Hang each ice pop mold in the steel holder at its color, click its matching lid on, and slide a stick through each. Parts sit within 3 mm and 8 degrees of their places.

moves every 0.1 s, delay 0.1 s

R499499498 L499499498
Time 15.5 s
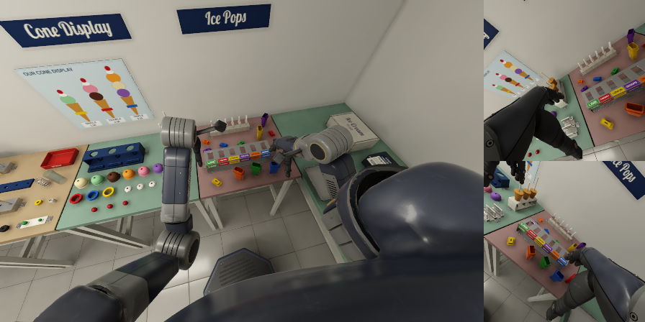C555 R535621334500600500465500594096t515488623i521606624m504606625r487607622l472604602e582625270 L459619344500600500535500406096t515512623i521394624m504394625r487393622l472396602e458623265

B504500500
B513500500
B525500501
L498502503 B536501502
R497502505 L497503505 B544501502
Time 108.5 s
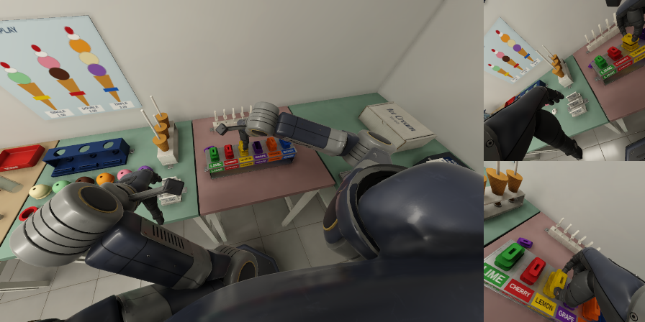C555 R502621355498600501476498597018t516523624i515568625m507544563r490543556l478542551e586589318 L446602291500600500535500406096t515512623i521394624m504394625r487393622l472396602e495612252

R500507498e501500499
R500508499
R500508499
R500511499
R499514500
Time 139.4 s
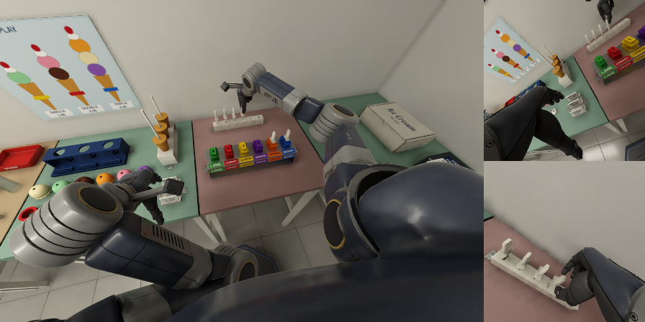C555 R502627416500600500477500597012t515526624i515564625m506543574r490540566l479539560e562579333 L447602291500600500535500406096t515512623i521394624m504394625r487393622l472396602e495612252

Rt500504500i500495500
Rt500505500i501494500
R500499499t500505500i501494500
Rt500501500i500497500
Rt501504499i501495498m500500499
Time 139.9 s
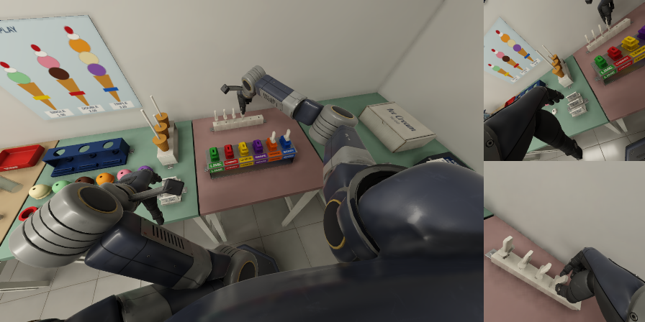C555 R502628416500600500478500597006t515530625i516559626m506544574r490540566l479539560e562579333 L447602291500600500535500406096t515512623i521394624m504394625r487393622l472396602e495612252

R499498498t501509497i502491496m500500497r500500497l501501498
R499493498t501511496i502491496
R500486499t501512497i501490497m500500497r500500497l501500497
R500479499t501511497m500500497r500500497l500500497
R500476497m500500497e500486504
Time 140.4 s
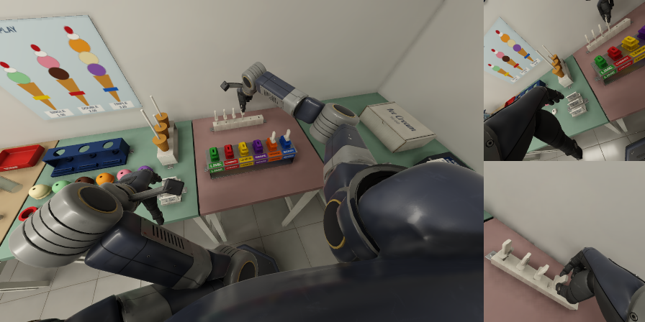C555 R502623416500600500478500597004t515532624i516558626m506544570r490540562l479539556e563577333 L447602291500600500535500406096t515512623i521394624m504394625r487393622l472396602e495612252

R501475492m500500497r500500497l500500498
R504475484m500500497r500501497l500501498
R508475469
R512476455499500501500m500500497r500501498l500501498
R514476448e536498485
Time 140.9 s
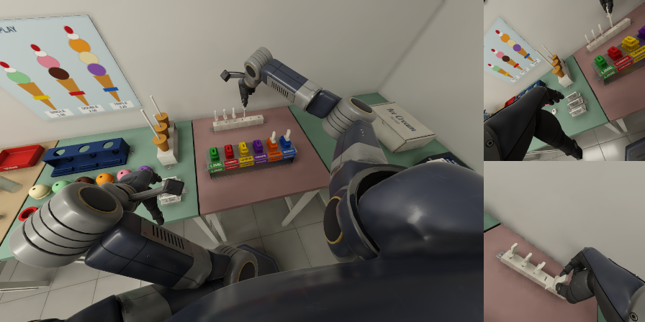C555 R505610403499600500478500597004t515532624i516558626m506544566r490541558l478541553e574573330 L447602291500600500535500406096t515512623i521394624m504394625r487393622l472396602e495612252

R515477444499501501500m500500497r500501498l500501498e536495483
R515479443499501501500e533497482
R515481443499500501500e529497482
R514483444499500501500i502489496m500501499r499501499e526497482
R514485446499500501500e523500482
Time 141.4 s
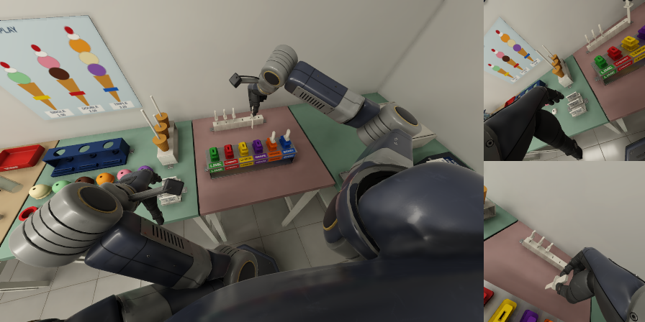C555 R513599373497600501479499598005t515532624i516558626m506544563r490542556l478542551e591571320 L446602291500600500535500406096t515512623i521394624m504394625r487393622l472396602e495612252

R512491455499500501500e518502484
R508497467e513503488
R503502481
R500505493
R500504498
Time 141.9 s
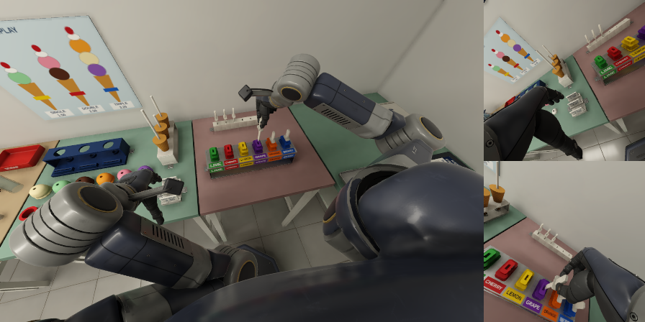C555 R517598358496600500479499598005t515531624i516558626m506545563r490543556l478542551e597573314 L446602291500600500535500406096t515512623i521394624m504394625r487393622l472396602e494612252

hold
hold
hold
hold
hold
R498502500
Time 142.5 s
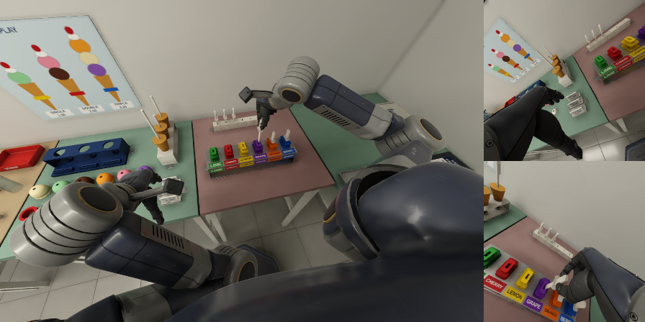C555 R518598358496600500479500598005t515531624i516558626m506545563r490543556l478542551e597573314 L446602291500600500535500406096t515512623i521394624m504394625r487393622l472396602e495612252

R497505500501501499500
R497506499
R498506499
R499509498
R500512498
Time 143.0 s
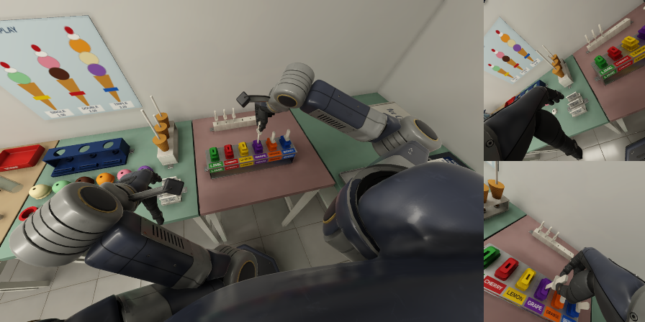C555 R517602358497600500479499598005t515531624i516558626m506545563r490543556l478542551e597575314 L446602291500600500535500406096t515512623i521394624m504394625r487393622l472396602e495612252

R500517499
R500522499e502510494
R499523499
R499520499
R500514498
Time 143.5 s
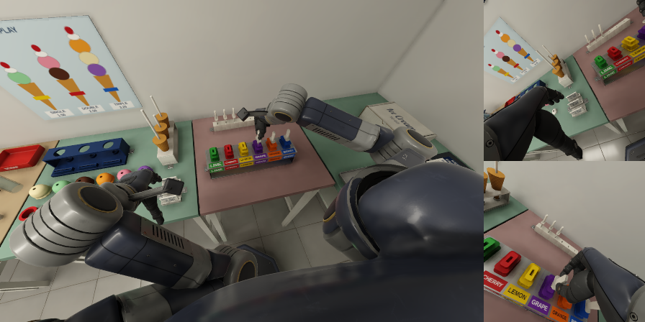C555 R517615358497600500479499598005t515531624i516558626m506545563r490543556l478542551e598582311 L446602291500600500535500406096t515512623i521394624m504394625r487393622l472396602e494612252

R500509498
R499505499
hold
R499500499
hold
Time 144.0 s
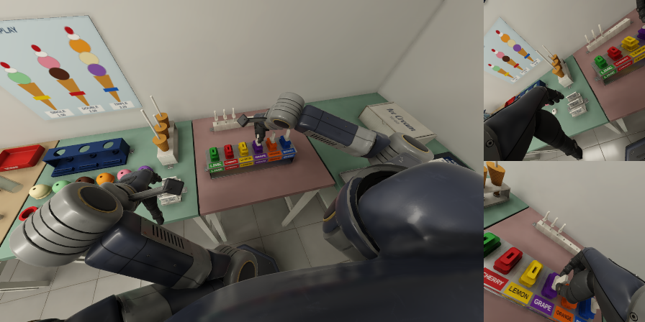C555 R517617358497600500479499598005t515531624i516558625m506545563r490543556l478542551e598583310 L446602291500600500535500406096t515512623i521394624m504394625r487393622l472396602e494612252

hold
R500499499t501508498i501492497
Rt500503499i500497499
R499498499t500499500i500501500
Rt500498500i500502500
R500497498t500497500i500503500
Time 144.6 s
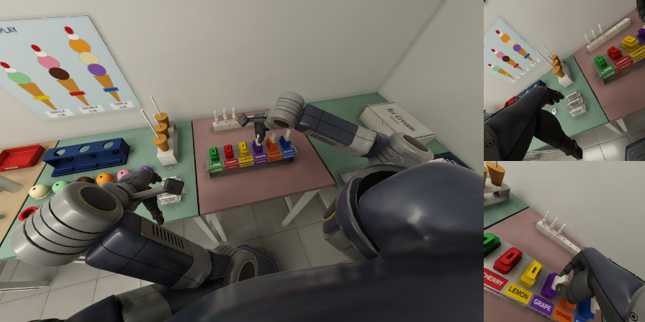C555 R517616358497600500479499598008t515530624i516559626m506545563r490543556l478542551e598583310 L446602291500600500535500406096t515512623i521394624m504394625r487393622l472396602e494612252

R500495498t500496500i499504500
R499490499t500489500i499513500m500499505r500500503l501498502
R499484499500500499500t500492500i499513500m500499504r500499504l501498505
R498478503i500509500m500499507r500498507l500499504e496484510
R494475509m500499507r500500504l500499503e494482513
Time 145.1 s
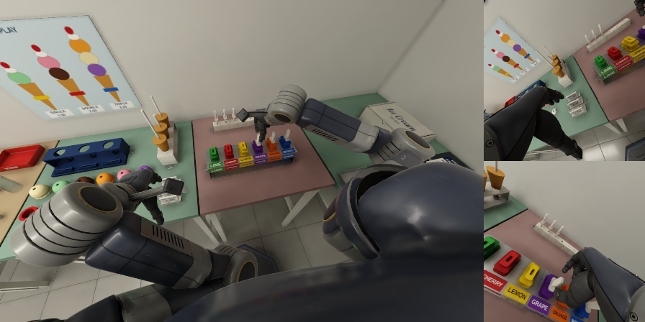C555 R517609359498600500480499598024t515520624i515573626m506544568r490541561l478540555e597579313 L446602291500600500535500406096t515512623i521394624m504394625r487393622l472396602e494612252

R487482523m500500506r500500503l500500502e486486518
R480493538r500500502e476491523
R476502549500499499500r500500502l501500502e469495525
R474507554m500500501r500500502e464496525
R473510555501500499500l500500502e462496523
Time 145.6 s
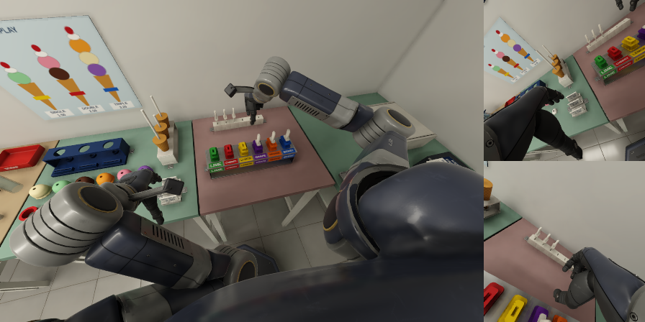C555 R506606381499600499479500598024t515519624i515574626m506544574r490541565l479539558e583574325 L446602291500600500535500406096t515512623i521394624m504394625r487393622l472396602e495612252

R473512554501500499500r500499501e461497520
R474514553r500499501l500500501e457499518
R476516550502500499500e456499515
R481516540
R486515528501500499500
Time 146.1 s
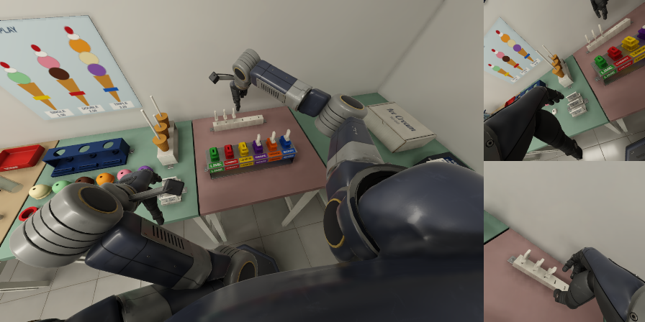C555 R493614409500600499479501598024t515519624i515574626m506544574r490540566l478539560e561572334 L447602291500600500535500406096t515512623i521394624m504394625r487393622l472396602e495612251

R493512514
R498508504
R500504500
hold
hold
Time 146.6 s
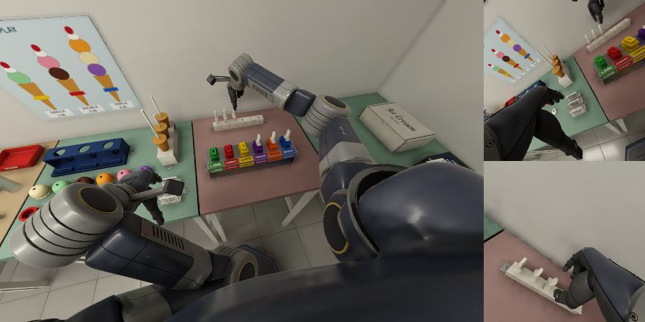C555 R491619413501600500479500598024t515519624i515574626m506544574r490540566l478539560e556573335 L447602291500600500535500406096t515512623i521394624m504394625r487393622l472396602e495612252

hold
hold
R499507498501499500500t500505500i500494500
R498515498
R499518498i500494500
R499517498500500501500t500504500i500494500
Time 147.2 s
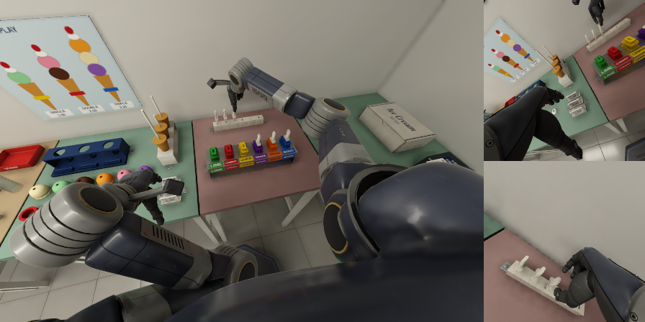C555 R491623413501600501478500597018t515524624i515569626m506544574r490540566l478539560e556577335 L447602291500600500535500406096t515512623i521394624m504394625r487393622l472396602e495612252

R499513498i500494500
R500507499t500504500i500494500
Rt500504500i500493500
Rt500504500i501493500
R499499498t500504500i501493500
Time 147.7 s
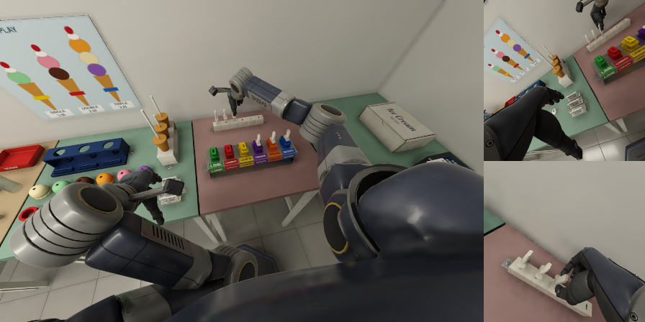C555 R491628413500600500478500597008t515529624i515560626m506544574r490540566l478539560e556579334 L447602291500600500535500406096t515512623i521394624m504394625r487393622l472396602e495612252

Rt500499500i500497499
Rt500504499i501494498m500500499r500500499
R500498499t501510497i502491496m500500497r500500497l501500497
R500493499t501511497i502490496
R499486498t501511497m500500497r500500497e500491502
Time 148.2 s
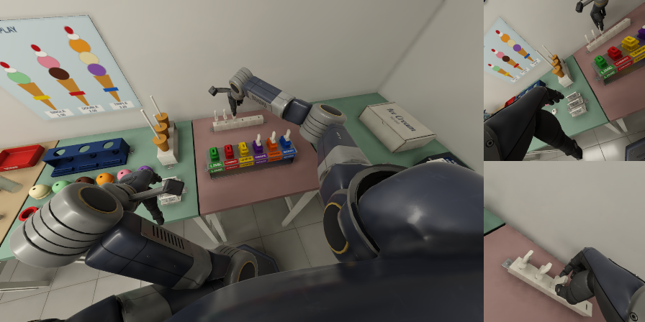C555 R491628413500600500478500597005t515530624i516556625m506544572r490540564l479539558e556579334 L447602291500600500535500406096t515512623i521394624m504394625r487393622l472396602e495612251

R499479498i501490497m500500497r500500497l501501498e501488502
R500476497m500500497l501501498e501489502
R501475492m500500497r500500497l500501498e505490501
R503475484e511491500
R506475469m500500497r500501497l500500498e523494496
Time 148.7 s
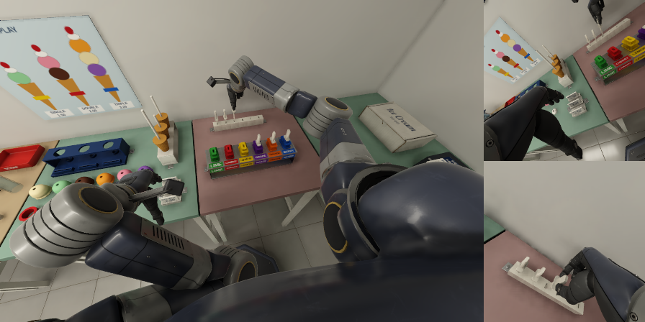C555 R491616411500600501478499597005t515530624i516557626m507544568r490540560l479540554e559573335 L447602291500600500535500406096t515512623i521394624m504394625r487393622l472396602e495612251

R509476455500500501500e531496493
R511477447m500500497r500501498l500501498e532497491
R511478443499501501500e529498490
R511479442499501501500e528498489
R511481442499501501500m500501498r500501499l500501499e523496490
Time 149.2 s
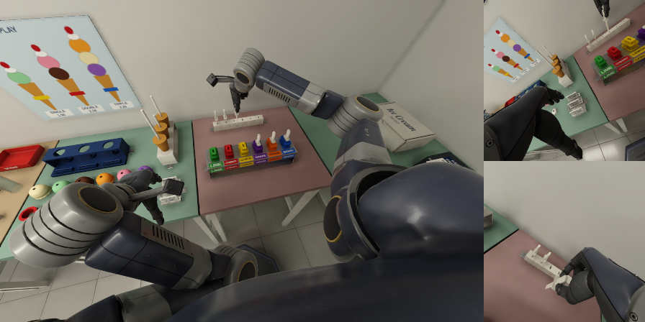C555 R497604385498600501479498598005t515530624i516557626m507544564r490541557l478541552e576571329 L447602291500600500535500406096t515512623i521394624m504394625r487393622l472396602e495612252

R511483443499500501500e521496490
R511485446499500501500e517497491
R509492455r499501499e513499493
R506498466
R502502481499500500500
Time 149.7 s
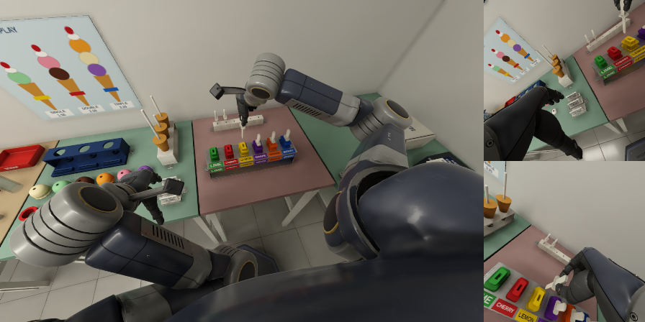C555 R502597358496600502479498598006t515530624i516557626m507545563r490542556l478542551e585570325 L446602291500600500535500406096t515512623i521394624m504394625r487393622l472396602e494612252

R500505493
R499504497
hold
hold
hold
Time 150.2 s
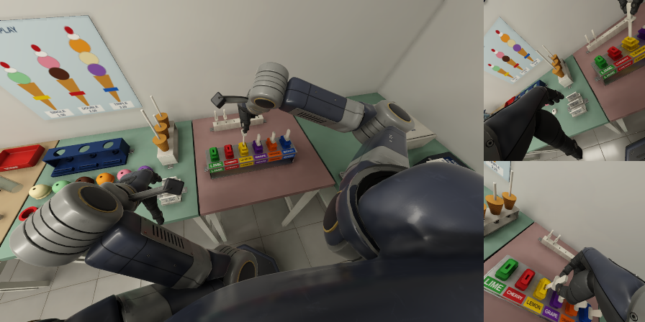C555 R503599354496600501479499598006t515530624i516557626m507545563r489543556l478542551e585571324 L446602291500600500535500406096t515512623i521394624m504394625r487393622l472396602e495612252

hold
R499501501500501499500
R498503502
R498505501
R499506499
R500509498
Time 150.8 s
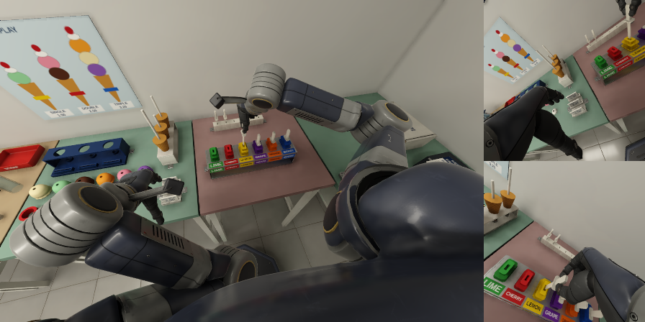C555 R502601355497600500480499598006t515530624i516557626m507545563r489543556l478542551e585572325 L446602291500600500535500406096t515512623i521394624m504394625r487393622l472396602e495612252

R499512498
R499517499
R500522498e501509496
R500522498
R499520499
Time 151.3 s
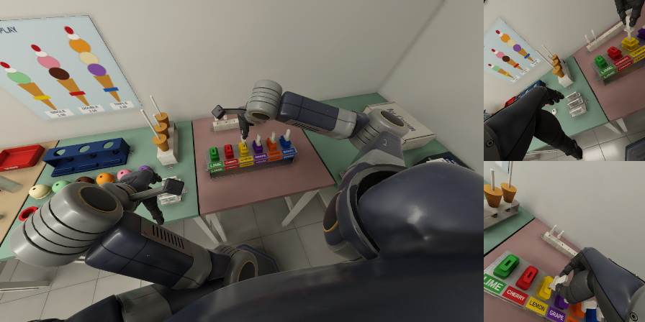C555 R502610355497600500480499598006t515530624i516557626m507545563r489543556l478542551e586577323 L446602291500600500535500406096t515512623i521394624m504394625r487393622l472396602e495612252

R499515499
R500509499
R500504499
R499502499
hold
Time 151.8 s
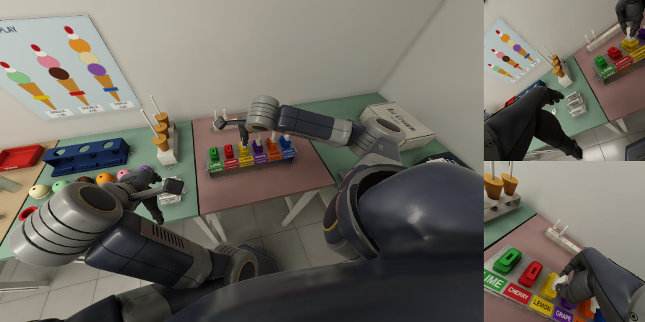C555 R502616355497600500480499598006t515530624i516557626m507545563r489543556l478542551e586580321 L446602291500600500535500406096t515512623i521394624m504394625r487393622l472396602e495612252

hold
hold
R500499499t501505499i501495498
R500498499t500499500i500499500
Rt500498500i500501500
R499498498t500497500i500503500
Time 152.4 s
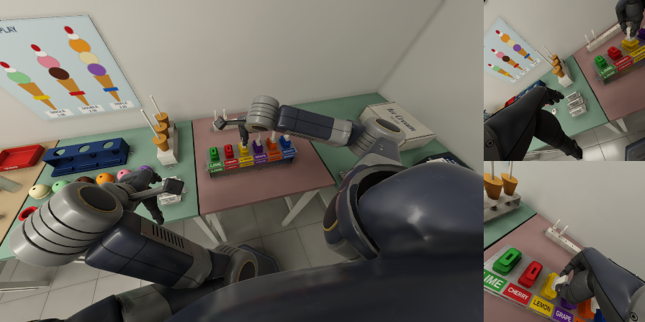C555 R502616355497600500480499598008t515528624i516558626m507545562r489543556l478542551e586580321 L446602291500600500535500406096t515512623i521394624m504394625r487393622l472396602e495612252

R499497498t500497500i499504500
R499495499t500493500i499511500m500500502r500499502l500499501
R500490499t500490500i499515499m500497504r501497503l501498505
R499484499t500493500m500500505r500498506l500499503
R497478502t500498500i500506500m500499507r500499504l501498505e495484507
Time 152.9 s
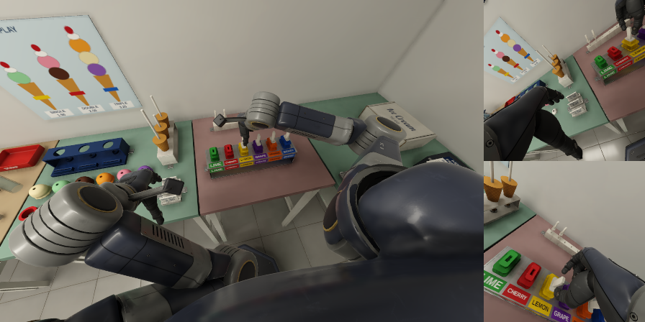C555 R502612355497600501480499598024t515519624i515573625m507543566r490540559l478541555e586579322 L446602291500600500535500406096t515512623i521394624m504394625r487393622l472396602e495612252

R496475509m500500506r500500503l501499504
R490482523500500499500m499500505r500500502l501499503
R484493538m499500503r500500502l500500502
R479502549500499499500m500500502r500500502e475495514
R477507555500499499500r500500502e472495514
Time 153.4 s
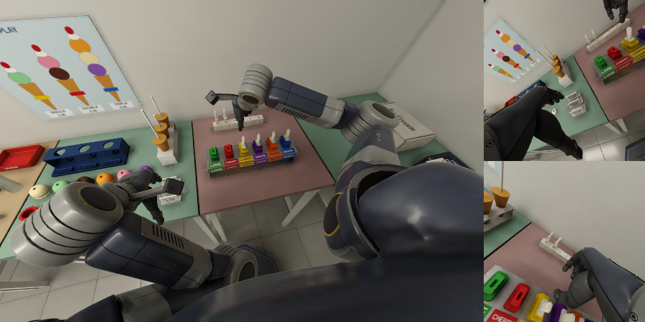C555 R496606372498600500480500598024t515519624i515575626m506543574r490540564l478539559e577572329 L446602291500600500535500406096t515512623i521394624m504394625r487393622l472396602e495612252

R477510557r500500502e467497514
R477512556501500499500e462499513
R478514554501499499500e460500511
R479516550e460500508
R484517540
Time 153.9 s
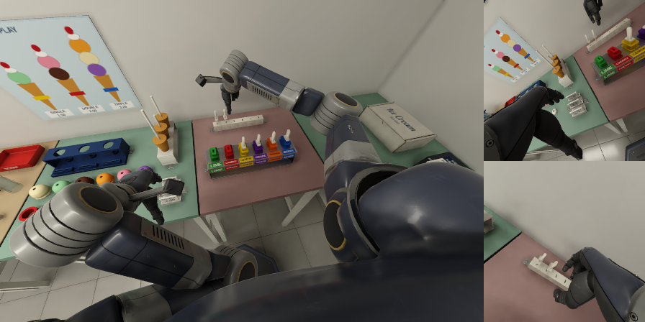C555 R484613403500600498478502598024t515519624i515575626m506543574r490540566l478539559e556571335 L447602291500600500535500406096t515512623i521394624m504394625r487393622l472396602e495612252

R489516528502500499500
R494513514
R498508504501500500500
R500504500
hold
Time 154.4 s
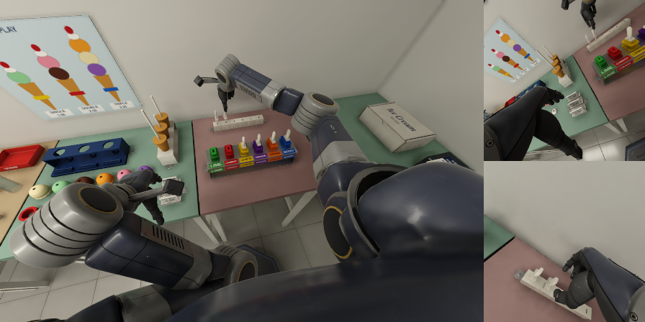C555 R481619411500600499478501598024t515519624i515575626m506543574r490540566l478539559e548573336 L447602291500600500535500406096t515512623i521394624m504394625r487393622l472396602e495612252

hold
hold
hold
R499506498t500505500i500494500
R498514498
R498518498501499500500i500494500
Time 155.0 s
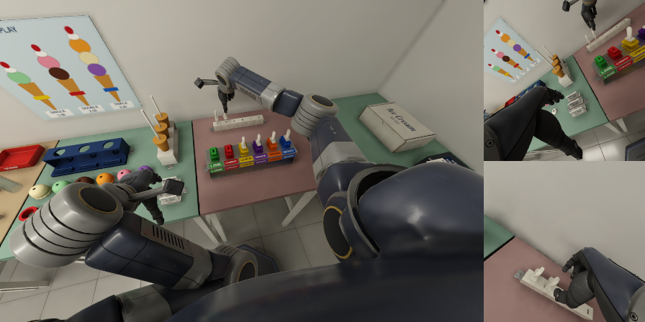C555 R480622411500600500478501598019t515523624i515570626m506543574r490540566l478539559e548574336 L447602291500600500535500406096t515512623i521394624m504394625r487393622l472396602e495612252

R499517499t500504500i500494500
R500512499i500494500
R500507498t500504500i500494500
Rt500504500i500493500
Rt500504500i501493500
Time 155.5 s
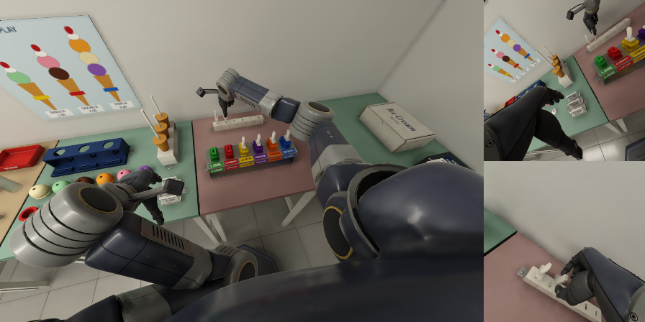C555 R480628411500600500478500597009t515528624i515561626m506543574r490540566l478539559e548578335 L447602291500600500535500406096t515512623i521394624m504394625r487393622l472396602e495612252

Rt500504500i501493499
Rt500501500i501496499
Rt500504499i501495498
R499498499t500509497i501491497m500500497r500501498l501500498
R499493499t501511497i501490497r500500497
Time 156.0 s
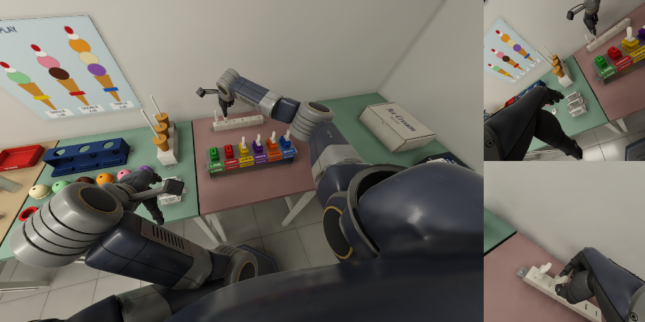C555 R480628411501600500478500597005t515530624i516557625m506543573r490540565l478539559e548578335 L447602291500600500535500406096t515512623i521394624m504394625r487393622l472396602e495612252

R500486498m500500497r500500497l501501497
R500480498i502489497m500500497r500500497e501488502
R500476498m500500497r500500497l501500498
R501475492m500500497r500500497l500500498
R502475483
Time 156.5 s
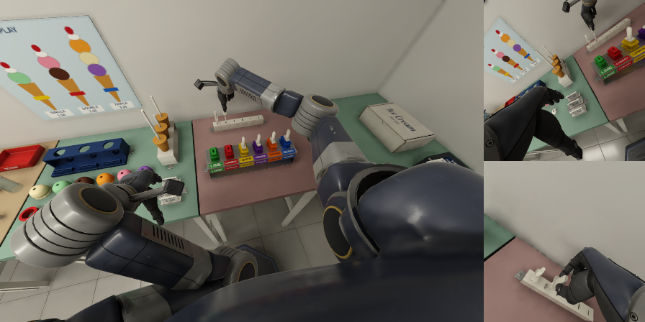C555 R481618410500600501478500597005t515530624i516557626m507544568r490540561l479540555e550573336 L447602291500600500535500406096t515512623i521394624m504394625r487393622l472396602e495612251

R503475468500501501500i501490496m500500497r500501497l500500498
R506475454e528495497
R507476446499501501500m500500497r500501498l500501498e529493496
R507478443499501501500e524493496
R507480442499501501500m500501498r500501498e522496495
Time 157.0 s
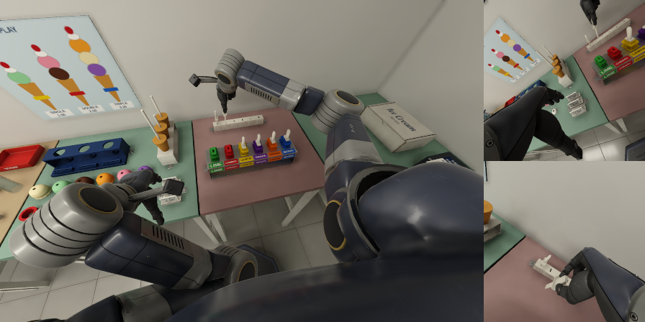C555 R483605386498600501479499598005t515530624i516557626m507544564r490541557l478541552e564569334 L447602291500600500535500406096t515512623i521394624m504394625r487393622l472396602e495612252

R507481441499501501500e515496496
R507482441499501501500e511494497
R507485444m500501499r499502499l500501499e507495498
R506491454499501500500e504498499
R503498466e501500500
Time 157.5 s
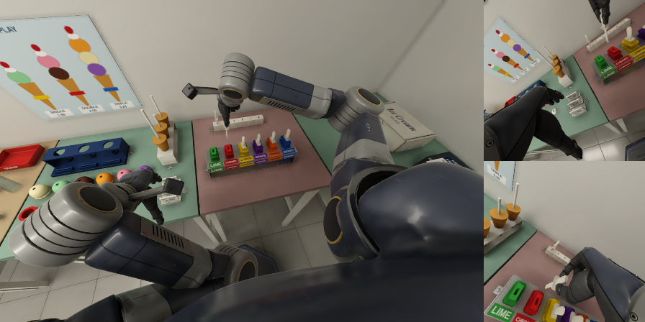C555 R488596356496600501481498598006t515530624i516557626m507545563r490543556l478542551e570567333 L447602291500600500535500406096t515512623i521394624m504394625r487393622l472396602e495612252

R501503481499500500500
R500505492
hold
R499501499
hold
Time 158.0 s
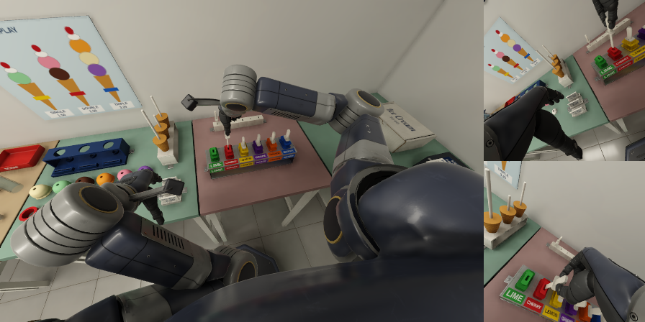C555 R488598351496600500481499598006t515530624i516557626m507546563r490543555l478542551e571568332 L447602291500600500535500406096t515512623i521394624m504394625r487393622l472396602e495612252

hold
hold
R499502500499501499500
R499505501499501498500
R499506500t503510497i502491497
R499507499
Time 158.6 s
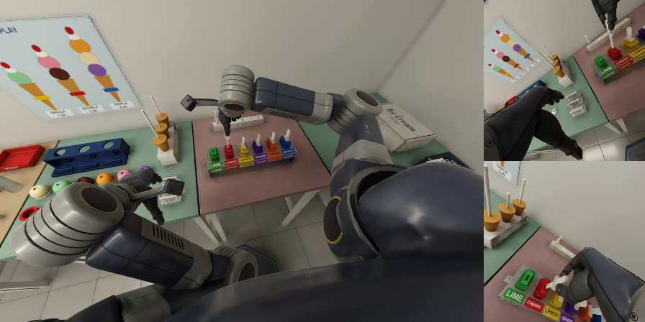C555 R488600352498600499482500598006t515530624i516557626m507546563r490543555l478542551e570569333 L447602291500600500535500406096t515512623i521394624m504394625r487393622l472396602e495612252

R499509499
R499512498
R499517498
R500522499e504510497
R500522499e504509497
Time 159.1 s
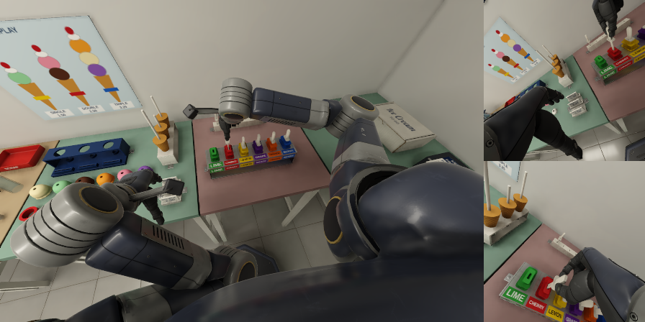C555 R488609352498600499482500598006t517530624i517557626m507546563r490543555l478542551e571573332 L447602291500600500535500406096t515512623i521394624m504394625r487393622l472396602e495612252

R500520499e502510497
R499515499e502508498
R499509499
R499504498
R500502498
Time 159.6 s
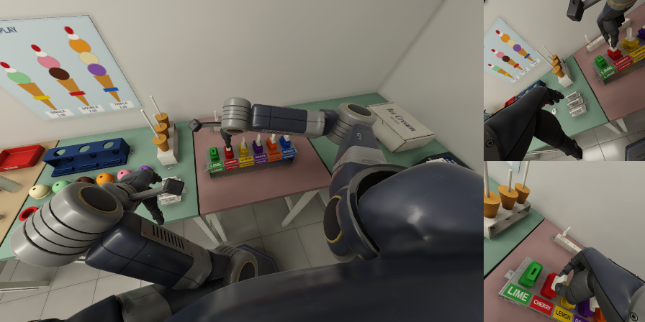C555 R488616352498600499482500598006t517530624i517557626m507546563r490543555l478542551e571577330 L447602291500600500535500406096t515512623i521394624m504394625r487393622l472396602e495612252

hold
hold
R499500499
hold
Rt500507498i500493497
